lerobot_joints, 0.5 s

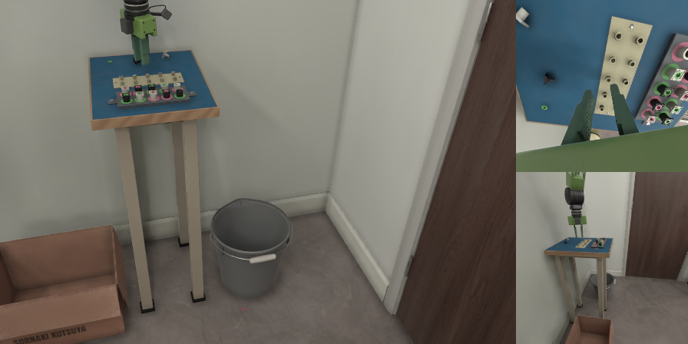R joints -2 63 90 0 28 23, 946 32 844, 0 0 -100, -35 -94 0, 28. Torso joints 816. Camera -45 -848 1401, 73 37 -58, 47 -88 4
{"j1.pos": -2.1, "j2.pos": 62.6, "j3.pos": 89.8, "j4.pos": -0.1, "j5.pos": 27.8, "j6.pos": 22.5, "grip.pos": 27, "t1.pos": 815.6}

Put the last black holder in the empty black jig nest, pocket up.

{"j1.pos": -4.7, "j2.pos": 64.8, "j3.pos": 83.3, "j4.pos": 0.3, "j5.pos": 31.9, "j6.pos": 3.8, "grip.pos": 27, "t1.pos": 815.6}
